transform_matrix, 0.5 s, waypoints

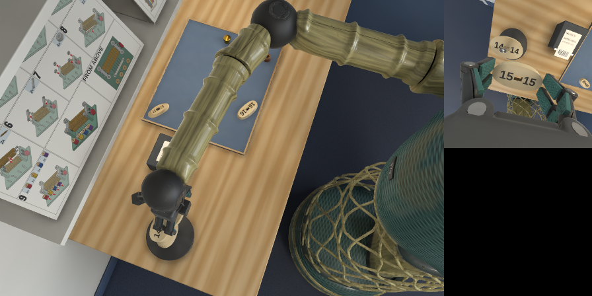R 702 261 326, 1 1 -100, -5 -100 -1, 90. Base. Camera 527 401 1369, 10 -31 -95, -95 -30 0
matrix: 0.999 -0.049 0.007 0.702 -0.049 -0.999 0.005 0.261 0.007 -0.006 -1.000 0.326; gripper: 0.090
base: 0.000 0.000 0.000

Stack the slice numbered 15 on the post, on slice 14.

matrix: 0.999 -0.049 0.013 0.695 -0.049 -0.999 0.012 0.302 0.012 -0.013 -1.000 0.323; gripper: 0.078
